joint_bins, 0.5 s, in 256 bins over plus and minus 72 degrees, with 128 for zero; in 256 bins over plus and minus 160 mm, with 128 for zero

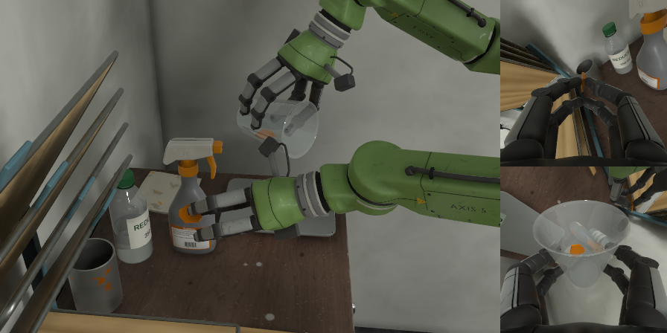R joints -8 -36 69 86 37 -104 -2, 518 -118 261, 52 15 -84, 59 65 48, 65, tips 18 -41 146, 18 40 147, -18 36 146, -18 -37 146. L joints -26 -39 76 41 110 29 -66, 597 52 179, 92 -3 -38, -26 -77 -58, 1, tips 18 7 146, 18 -10 146, -18 -7 146, -18 7 146. Torso joints 832. Camera 468 644 659, 9 -84 -54, -99 -10 0

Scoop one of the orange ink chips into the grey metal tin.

128 128 128 128 128 128 128 102 128 128 128 128 128 128 128 128 128 128 128 128 136 191 112 80 154 151 106 0 128 128 128 128 128 128 128 128 128 128 128 128 128
